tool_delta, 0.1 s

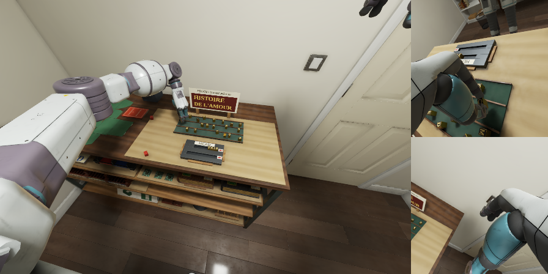R 395 43 407, 0 100 0, 20 0 98, 119, tips 21 -14 152, 30 130 154, 6 130 155. L -141 550 662, -1 100 0, -51 -1 86, 3, tips 21 -41 153, 24 -73 155, 9 -55 82. Base. Head 12 47. Camera 627, 0 74 68, 100 0 0

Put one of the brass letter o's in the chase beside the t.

R500500501 L496464497501500512498t501489497i502510496m500500497 B500500500
